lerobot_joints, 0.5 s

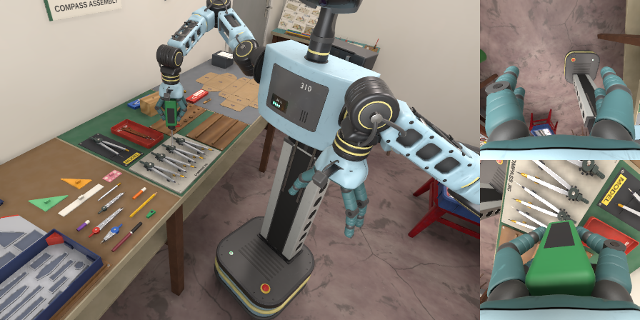R joints 46 118 -59 137 97 -69 66, 281 -396 164, 1 2 -100, 74 -68 0, 35, tips 19 -25 130, 19 27 131, -19 9 126, -19 -17 129. L joints 92 72 -62 120 106 -115 142, 368 291 332, 1 0 -100, 0 -100 0, 112, tips 19 66 131, 19 -66 131, -19 -66 131, -19 66 131. Torso joints 721. Base. Camera 786 421 731, -59 -52 -62, -72 68 11
{"right_j1.pos": 46.0, "right_j2.pos": 117.8, "right_j3.pos": -59.2, "right_j4.pos": 136.9, "right_j5.pos": 97.3, "right_j6.pos": -68.8, "right_j7.pos": 65.6, "right_grip.pos": 32, "right_thumb_x.pos": 19.0, "right_thumb_y.pos": -24.5, "right_thumb_z.pos": 129.8, "right_index_x.pos": 18.6, "right_index_y.pos": 27.2, "right_index_z.pos": 130.5, "right_middle_x.pos": -18.6, "right_middle_y.pos": 9.2, "right_middle_z.pos": 126.2, "right_ring_x.pos": -18.6, "right_ring_y.pos": -17.5, "right_ring_z.pos": 128.9, "left_j1.pos": 91.5, "left_j2.pos": 71.9, "left_j3.pos": -61.9, "left_j4.pos": 120.4, "left_j5.pos": 106.2, "left_j6.pos": -114.6, "left_j7.pos": 142.1, "left_grip.pos": 100, "left_thumb_x.pos": 18.6, "left_thumb_y.pos": 66.1, "left_thumb_z.pos": 131.1, "left_index_x.pos": 18.6, "left_index_y.pos": -66.4, "left_index_z.pos": 131.0, "left_middle_x.pos": -18.6, "left_middle_y.pos": -66.1, "left_middle_z.pos": 131.0, "left_ring_x.pos": -18.6, "left_ring_y.pos": 66.1, "left_ring_z.pos": 131.0, "t1.pos": 721.0, "forward.pos": 0.0, "left.pos": 0.0, "turn_left.pos": 0.0}

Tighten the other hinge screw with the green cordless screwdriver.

{"right_j1.pos": 45.4, "right_j2.pos": 117.1, "right_j3.pos": -59.7, "right_j4.pos": 136.6, "right_j5.pos": 96.6, "right_j6.pos": -68.3, "right_j7.pos": 65.9, "right_grip.pos": 18, "right_thumb_x.pos": 18.7, "right_thumb_y.pos": 0.6, "right_thumb_z.pos": 119.8, "right_index_x.pos": 18.6, "right_index_y.pos": -12.7, "right_index_z.pos": 111.6, "right_middle_x.pos": -18.6, "right_middle_y.pos": -9.5, "right_middle_z.pos": 114.5, "right_ring_x.pos": -18.6, "right_ring_y.pos": 11.5, "right_ring_z.pos": 113.0, "left_j1.pos": 91.6, "left_j2.pos": 71.6, "left_j3.pos": -62.0, "left_j4.pos": 120.3, "left_j5.pos": 106.2, "left_j6.pos": -114.8, "left_j7.pos": 142.3, "left_grip.pos": 100, "left_thumb_x.pos": 18.6, "left_thumb_y.pos": 66.1, "left_thumb_z.pos": 131.0, "left_index_x.pos": 18.6, "left_index_y.pos": -66.1, "left_index_z.pos": 131.0, "left_middle_x.pos": -18.6, "left_middle_y.pos": -66.1, "left_middle_z.pos": 131.0, "left_ring_x.pos": -18.6, "left_ring_y.pos": 66.1, "left_ring_z.pos": 131.0, "t1.pos": 720.4, "forward.pos": 0.1, "left.pos": 0.3, "turn_left.pos": 0.0}
